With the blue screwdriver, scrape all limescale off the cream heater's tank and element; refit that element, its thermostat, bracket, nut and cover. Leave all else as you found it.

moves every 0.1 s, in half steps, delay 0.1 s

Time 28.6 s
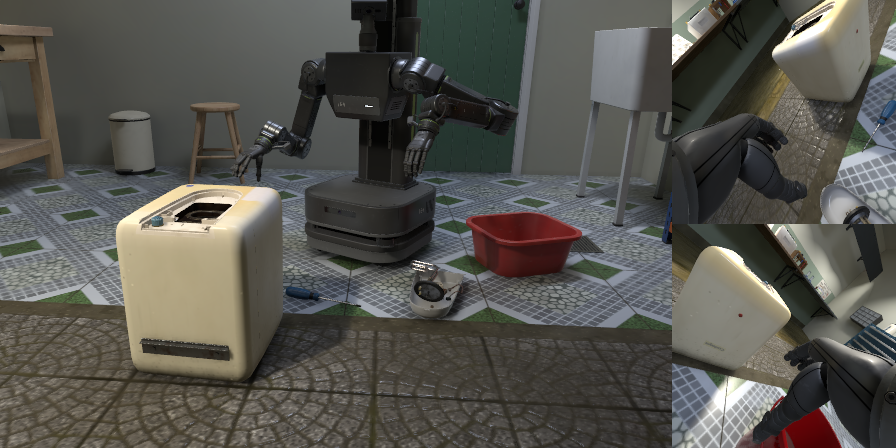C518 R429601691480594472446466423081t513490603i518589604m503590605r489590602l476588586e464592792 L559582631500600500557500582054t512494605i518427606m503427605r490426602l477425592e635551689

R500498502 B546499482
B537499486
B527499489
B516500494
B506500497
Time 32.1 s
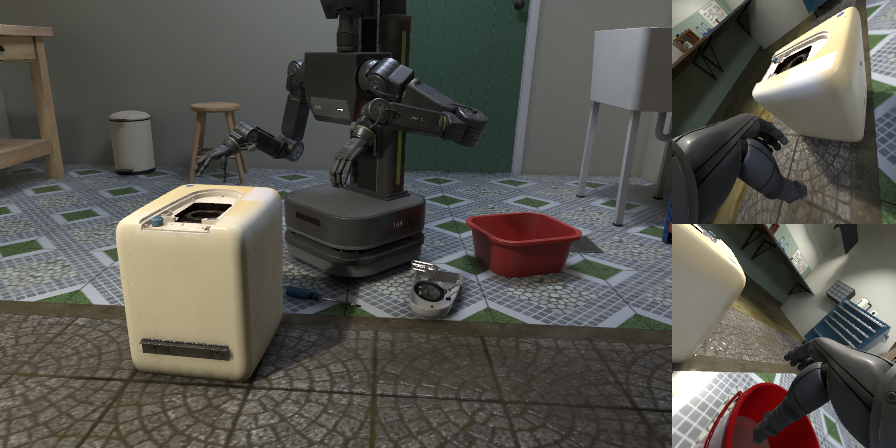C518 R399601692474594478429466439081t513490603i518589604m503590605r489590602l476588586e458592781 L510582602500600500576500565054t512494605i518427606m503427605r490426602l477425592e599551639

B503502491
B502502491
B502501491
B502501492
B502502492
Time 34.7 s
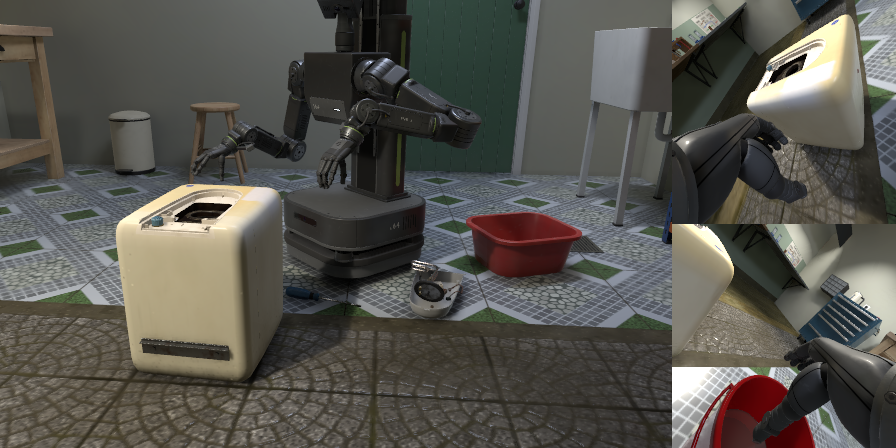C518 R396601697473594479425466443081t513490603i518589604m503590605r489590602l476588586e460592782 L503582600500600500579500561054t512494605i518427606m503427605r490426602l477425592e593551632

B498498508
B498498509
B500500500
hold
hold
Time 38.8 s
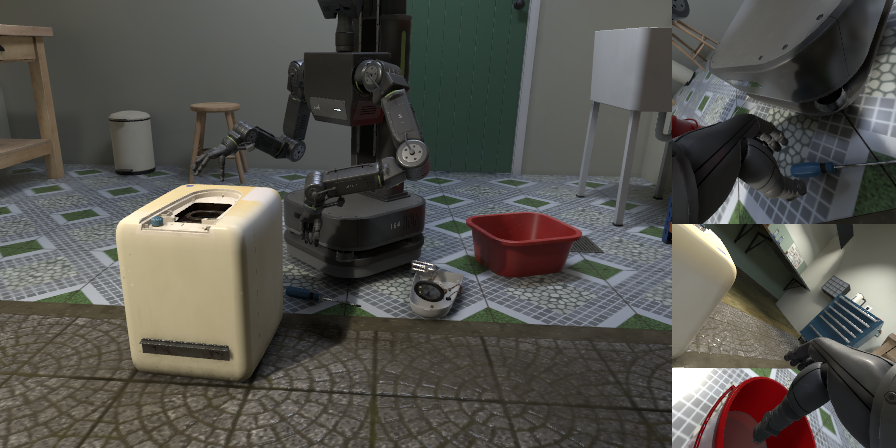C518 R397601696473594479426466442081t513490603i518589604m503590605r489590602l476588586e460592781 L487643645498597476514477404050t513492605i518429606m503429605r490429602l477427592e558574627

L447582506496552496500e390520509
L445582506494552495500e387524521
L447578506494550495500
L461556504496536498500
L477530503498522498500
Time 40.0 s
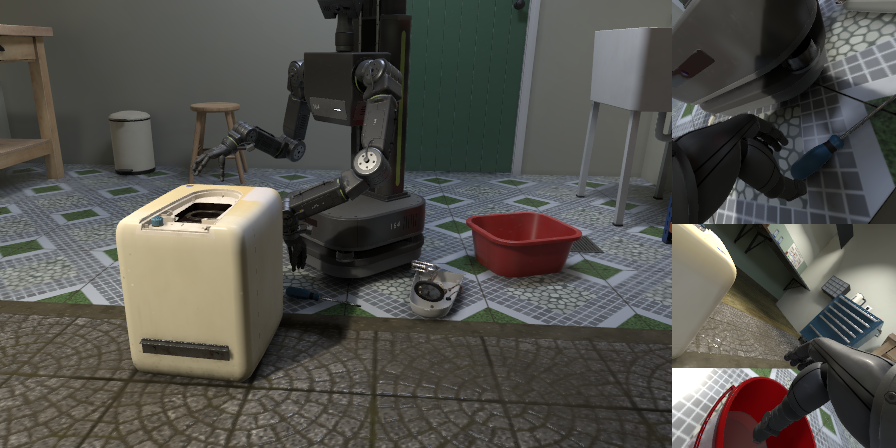C518 R397601696473594479426466442081t513490603i518589604m503590605r489590602l476588586e460592782 L474664647492597475470474408050t513492605i518429606m503429605r490429602l477427592e531579632

L500502498
hold
L500500500
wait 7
L504538500t500498500i500502500m500502500r500502500l500502500
L506576499t500491499i500505500m500503500
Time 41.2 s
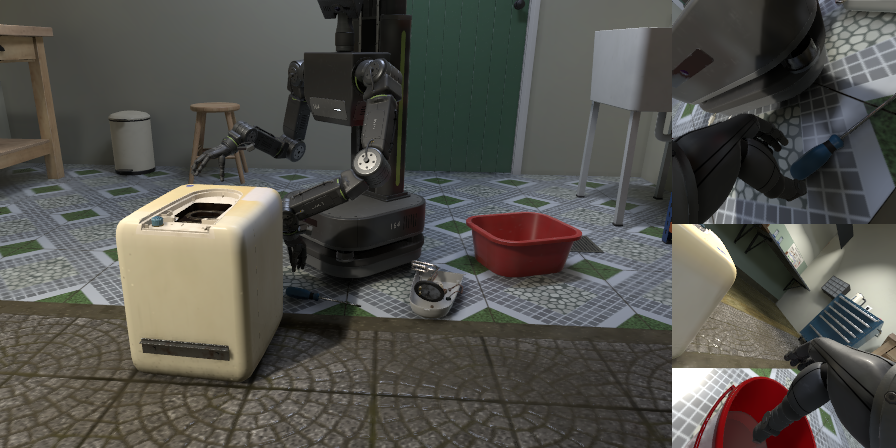C518 R397601696473594479426466442081t513490603i518589604m503590605r489590602l476588586e460592782 L474664646492597475470474408050t513492605i518429606m503429605r490429602l477427592e531579632

L508600499t500500499i500501500m500502500l500502500
L508600501t500494499i500504499m500503499
L506584501t500503500i500499500m500499500
L504568500498500502500i500499500m500499500
L502544500
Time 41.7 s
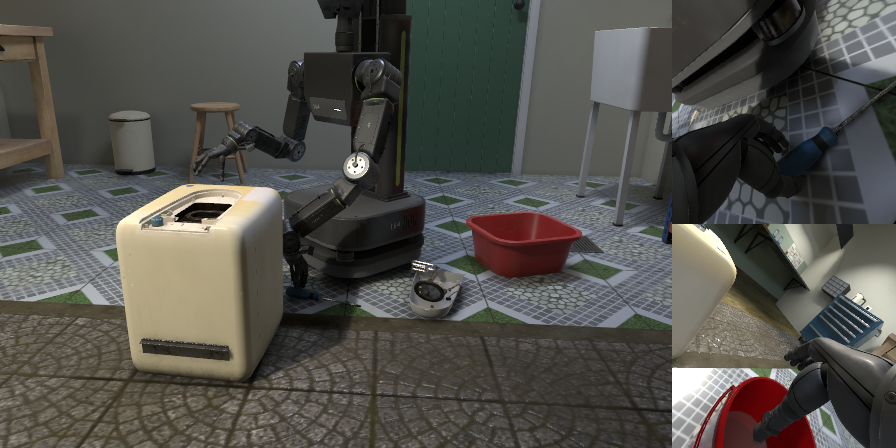C518 R397601696473594479426466442081t513490603i518589604m503590605r489590602l476588586e460592782 L475681646492597476470475408042t513487604i518433605m504432605r490431602l477429592e524584641

hold
Lt500501500
L500502500
hold
hold
L500500500t500497500i500503500m500503500r500503500l500503500
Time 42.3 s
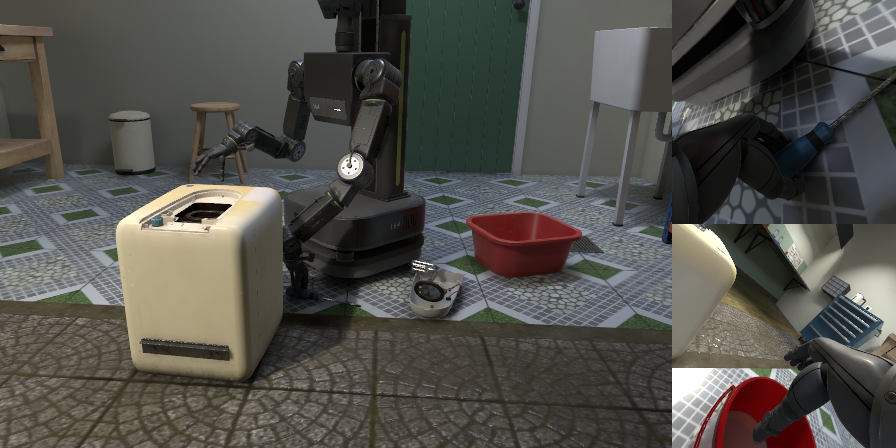C518 R397601696473594479426466442081t513490603i518589604m503590605r489590602l476588586e460592782 L475686646492596475470474408046t513490604i518431606m503431605r490431602l477429592e520585645

L500502500t500495500i500505500m500505500r500505500l500505500
Lr500505500l500505500
L500502500t500496500i500505500m500505500r500505500l500505500
Lt500496500i500506500m500505500r500505500l500505500
Lt500496500i500506500m500505500r500505500l500505500
Lt500496500i500506500m500505500r500505500l500505500
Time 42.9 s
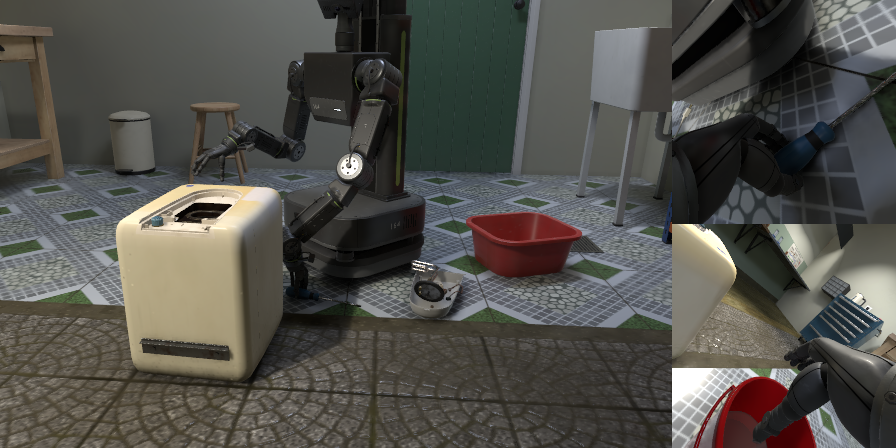C518 R397601696473594479426466442081t513490603i518589604m503590605r489590602l476588586e460592782 L475686646492596475470474408034t513484605i518438606m504438605r490437602l477436592e519585645

Lt500501500i500501500m500505500r500505500l500505500
Lt500499500i500502500m500501500r500506500l500505500
Lt501481495i500510497m500503498l500505500
Lt503464486i499519493m500507497r500504499
Lt505454477i499525490m500512496r500506498
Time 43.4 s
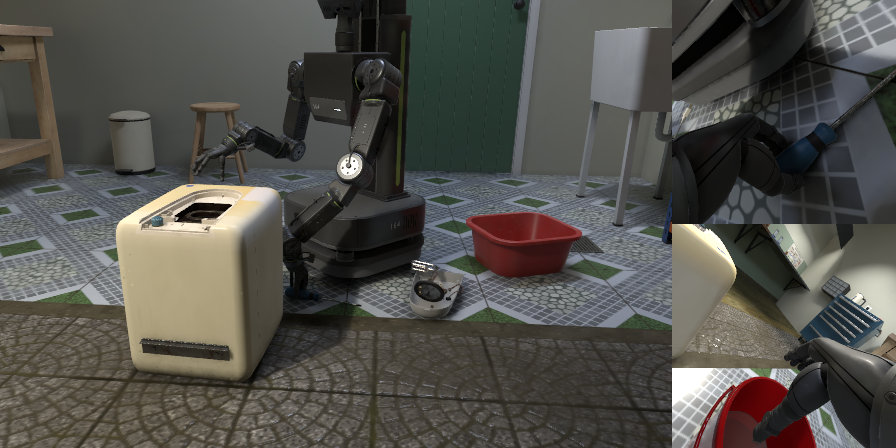C518 R397601696473594479426466442081t513490603i518589604m503590605r489590602l476588586e460592782 L475686646492596475470474408029t513484605i518442606m504442605r490444603l477444592e519585645

L500492500t505457478m500511496r501507498
L498456500i500526490m501513496l500501500
L500414500t504458478i500527489m501513495
L502378500
L504368500t500459478i505528489r500504499
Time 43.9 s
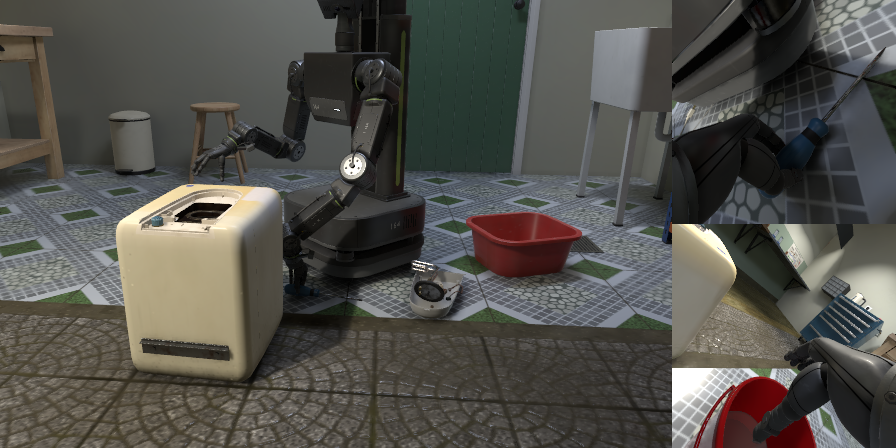C518 R397601696473594479426466442081t513490603i518589604m503590605r489590602l476588586e460592782 L475681646492596475471474408024t517480604i512442605m503444605r490447602l477446592e523584642

L504396500
hold
hold
Lt498459478i503529488m501511496
hold
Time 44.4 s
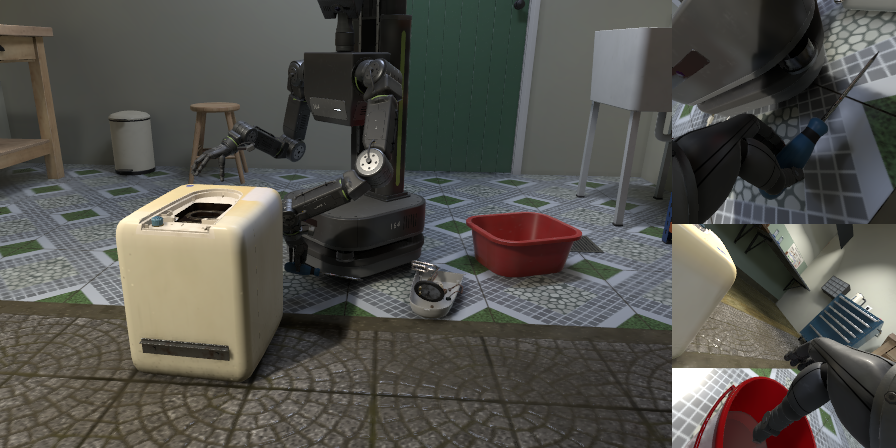C518 R397601696473594479426466442081t513490603i518589604m503590605r489590602l476588586e460592782 L475664646492596475470474408024t517480604i513442605m503444605r489447602l477447592e533580632

hold
Lt499458478i500527489r500506498
L500498500
hold
hold
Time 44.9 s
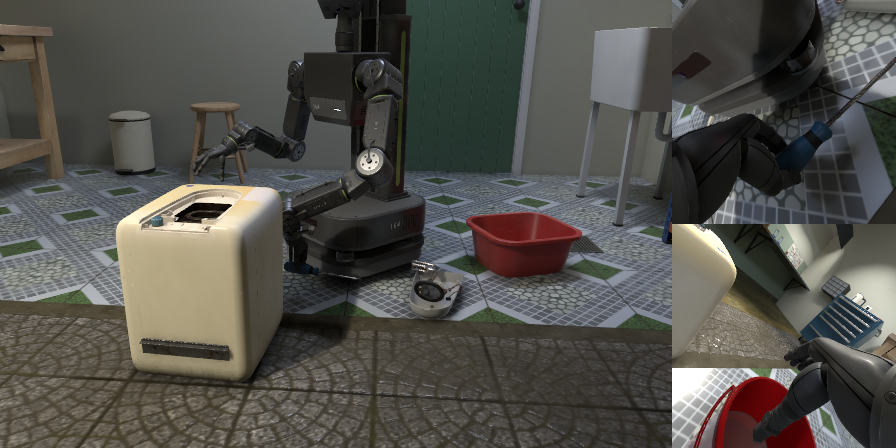C518 R397601696473594479426466442081t513490603i518589604m503590605r489590602l476588586e460592782 L475664646492596475470474408025t512480604i514442605m503443605r489445603l477446592e533580632

Li504528488
hold
Rt512507502i500505498m500502500
Rt538530498i502515492m500512498r499506498l499501499 Li502527489l499502500
Rt550556485i503522487m500523493r498514494l497503498
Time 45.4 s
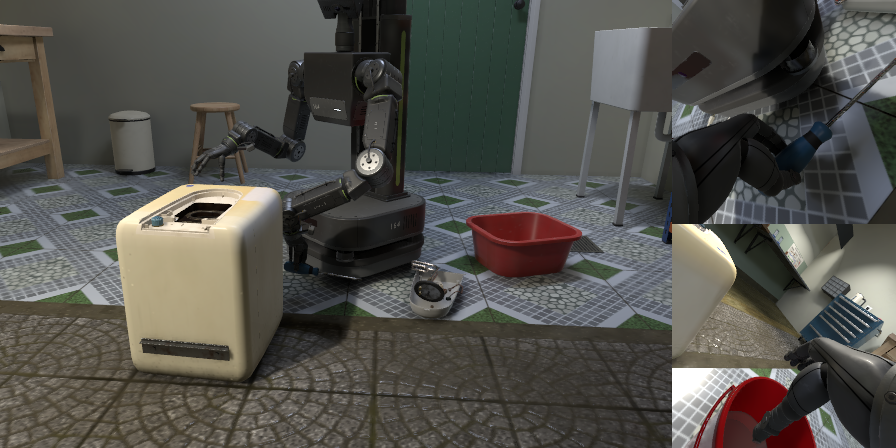C518 R397601696473594479426466442081t515490604i518590604m503590605r489590602l476588586e460592782 L475664646492596475470474408025t512480604i515443605m503443605r489445602l477446592e533580632

Rt537574467i504525481m500532485r497526485l494509493
Rt504572460i503518485m500523487r497521487l491516486 Li500525489
Rt484549471i502510490m500513490l493512489
Rt484522487m500506494r499506495l495508492
Rt490507497i500499500m501501498r500502498 Li504528488l500499500
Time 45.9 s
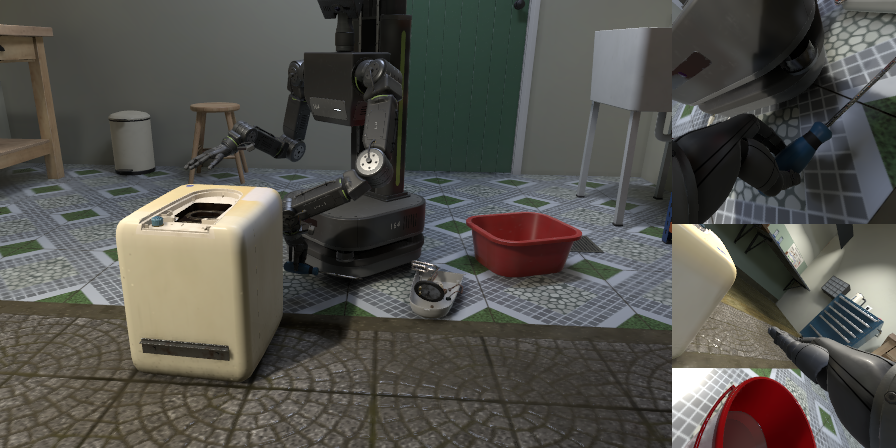C518 R397601696473594479426466442028t559579566i522616587m503623591r486616588l469600576e460592782 L475664646492596475470474408025t511481604i512443605m502443605r489445602l476447592e533580632

Rt498501500i499480509m501487508r500494504l500499501
Rt502498502i498462506m501464512r502475511l502487509
Rt504496503i498457499m500455506r503458507l505469510 Li499524490l500502500
Rt503496503i499473493m500462498r502459499l505462503
Rt503497502r501472492l504470495
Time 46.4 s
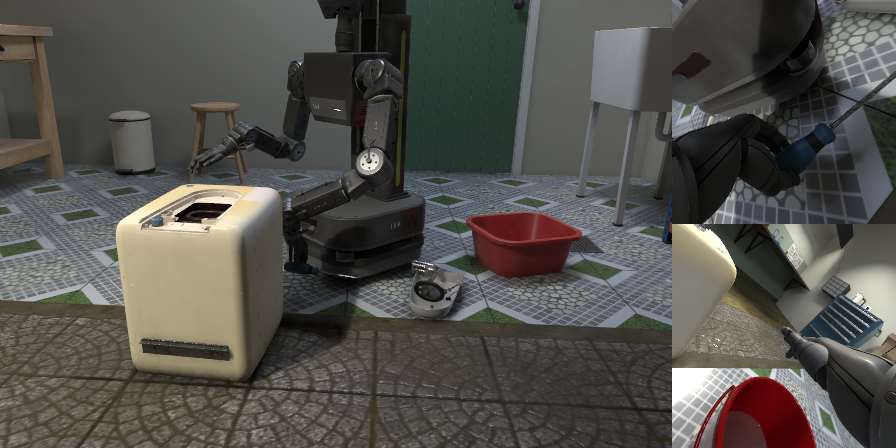C518 R397601696473594479426466442000t552583565i520580595m504593600r488594597l469589583e460592782 L475664646492596475470474408025t510481604i518444605m503443605r489444603l476446592e533580632

Rt501499501i500496497m500491497
Rt501499500m500495497 Li500525490r501508497l500500499
Rm500497498l500498498 L500494500
L496456500499500506500t504457478i499523491l500501500e513478471
Rl500499499 L492412499500498514500t506456478i492517494l500503500e530456447
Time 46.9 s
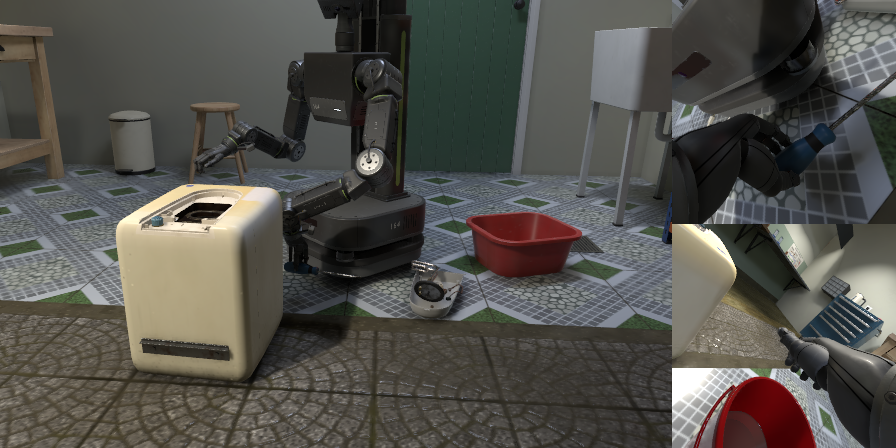C518 R397601696473594479426466442000t554581567i520568588m504571594r489566589l473559577e460592782 L475664646492597475470474408025t509482604i525446605m503443605r489443603l476446592e533580632

L490374499500498520500t509455477i491513495m500510496r500508497l501504500e541436428
L490356501501498522500t510455477i493516493e543428426
L490350501501498522500i497521491l502502499e542430434
L490348501501498522500t507458478i498525490m501512496e540434446
L488346499501498524500e536430450
